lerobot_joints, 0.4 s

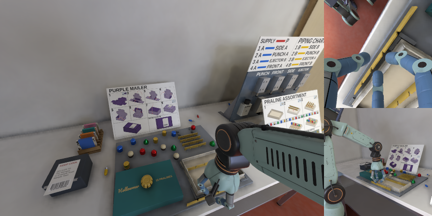R joints -8 -19 127 -2 60 -10, 281 34 918, -1 0 -100, 95 31 -1, 28, tips 0 -22 147, 19 11 147, -19 11 147. Torso joints 95. Base. Camera 88 210 1366, 86 0 -51, 0 -100 0
{"j1.pos": -7.7, "j2.pos": -18.6, "j3.pos": 126.9, "j4.pos": -2.0, "j5.pos": 59.6, "j6.pos": -9.5, "grip.pos": 20, "thumb_x.pos": 0.0, "thumb_y.pos": -21.9, "thumb_z.pos": 146.5, "index_x.pos": 18.8, "index_y.pos": 10.8, "index_z.pos": 146.8, "middle_x.pos": -19.1, "middle_y.pos": 10.8, "middle_z.pos": 146.7, "t1.pos": 95.1, "forward.pos": 0.0, "left.pos": 0.0, "turn_left.pos": 0.0}

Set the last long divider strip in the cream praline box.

{"j1.pos": -6.7, "j2.pos": -20.9, "j3.pos": 129.5, "j4.pos": -1.1, "j5.pos": 55.5, "j6.pos": -11.0, "grip.pos": 16, "thumb_x.pos": 0.0, "thumb_y.pos": -16.9, "thumb_z.pos": 146.5, "index_x.pos": 14.8, "index_y.pos": 7.8, "index_z.pos": 146.8, "middle_x.pos": -14.1, "middle_y.pos": 8.8, "middle_z.pos": 146.7, "t1.pos": 95.6, "forward.pos": 0.1, "left.pos": 0.0, "turn_left.pos": 0.0}
